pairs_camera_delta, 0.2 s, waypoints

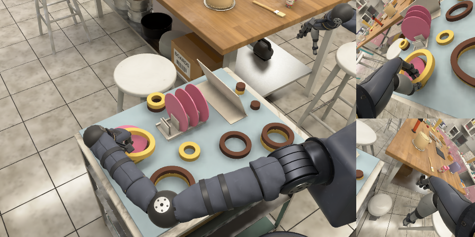R 530 -308 1456, 0 67 74, -31 -70 64, 96, tips 15 -12 123, 21 106 124, 4 106 125, -13 107 122, -28 104 102. L -189 122 1253, 0 68 73, -39 68 -63, 10, tips 15 -35 124, 23 -59 125, 6 -60 126, -10 -41 57, -22 -41 51. Base. Camera 1128, 0 -67 -74

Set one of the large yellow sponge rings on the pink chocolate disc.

R: position x=+0 y=+0 z=+0 rotation rx=-0.1 ry=+0.0 rz=+0.0 thumb thumb_x=+0 thumb_y=+0 thumb_z=+0 | L: position x=-22 y=-18 z=+22 rotation rx=+0.5 ry=-4.7 rz=-4.5 grip=-10 thumb thumb_x=+2 thumb_y=-13 thumb_z=-5 index index_x=-2 index_y=+8 index_z=-3 middle middle_x=-1 middle_y=+8 middle_z=-4 ring ring_x=-1 ring_y=-1 ring_z=-1 little little_x=+0 little_y=+0 little_z=+0 | base forward=+0 left=+0 turn_left=+0.0
